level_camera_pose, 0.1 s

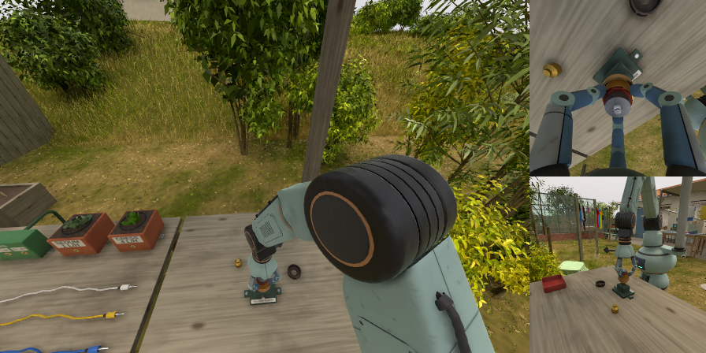R -8 664 302, 0 100 -1, 32 -1 -95, 39, tips 0 -27 146, 24 14 146, -23 14 146. Base. Camera 1576, 0 59 81, 100 0 0
R498666326500600499532499405039t500500500i500500500m500500500 B500500500

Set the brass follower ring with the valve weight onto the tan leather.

R498667326500600499532499405024t500513495i483490492m517492493
